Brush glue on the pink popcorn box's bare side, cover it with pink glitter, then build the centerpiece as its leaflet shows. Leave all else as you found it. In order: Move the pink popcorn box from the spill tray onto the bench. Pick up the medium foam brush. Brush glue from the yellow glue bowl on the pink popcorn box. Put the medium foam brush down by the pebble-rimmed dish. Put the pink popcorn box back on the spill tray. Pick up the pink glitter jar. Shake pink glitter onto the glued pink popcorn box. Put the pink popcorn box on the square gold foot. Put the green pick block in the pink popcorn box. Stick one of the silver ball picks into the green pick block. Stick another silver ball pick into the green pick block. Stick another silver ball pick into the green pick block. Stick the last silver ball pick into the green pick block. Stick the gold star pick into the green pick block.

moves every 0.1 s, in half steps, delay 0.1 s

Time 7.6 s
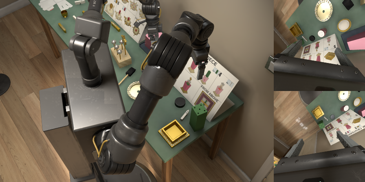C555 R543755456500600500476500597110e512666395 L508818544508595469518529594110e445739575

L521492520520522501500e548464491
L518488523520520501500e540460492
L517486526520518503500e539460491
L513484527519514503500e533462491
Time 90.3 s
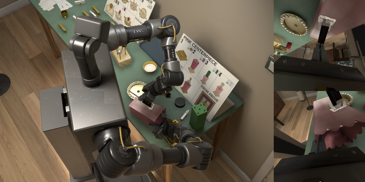C555 R496883461438557555566500575002e542795379 L484859487442580515468495406003e518765524

L547492466498494501500
L546492469
L539494473
L524496484499500498500
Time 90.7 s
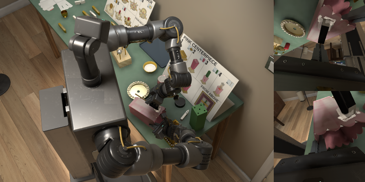C555 R496883462438556555566500575002e542795380 L494856480441580512471493405003e522763517

hold
hold
hold
L482490509500502500500e501484508
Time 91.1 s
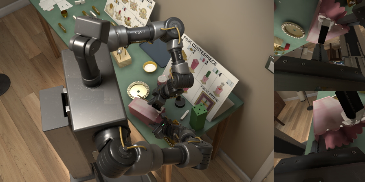C555 R495883462438556554566500575002e542795380 L495856480442581512471493405003e523762517

L461480520500506500500e502470514
L430490535502510499500e491488525
L405510547502514499500e480516532
L390522553503516501500
